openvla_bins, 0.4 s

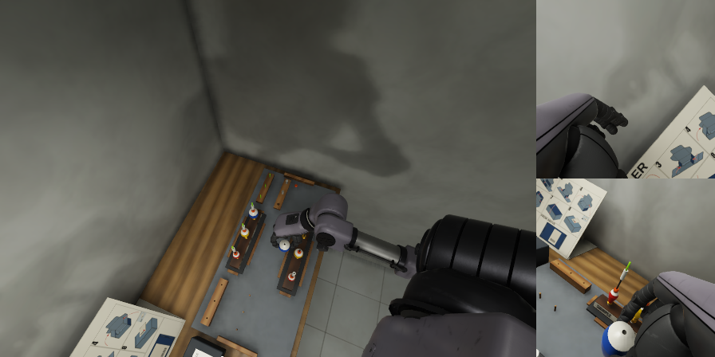R 51 206 774, -3 66 75, -98 -16 10, 19, tips 15 23 124, 22 68 126, 5 45 66, -12 41 59, -27 39 54. L -434 444 428, 0 50 87, 81 51 -29, 96, tips 15 12 123, 26 -105 124, 5 -106 125, -16 -106 122, -40 -102 103. Base. Head -54 60. Camera 987, 0 -50 -87

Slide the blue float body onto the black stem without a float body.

149 105 129 128 138 147 9 128 128 128 128 128 128 128 128 128 128 128 128 128 128 128 128 128 128 128 128 128 255 128 128 128 128 128 128 128 128 128 128 128 128 128 128 128 128 128 128 128 128
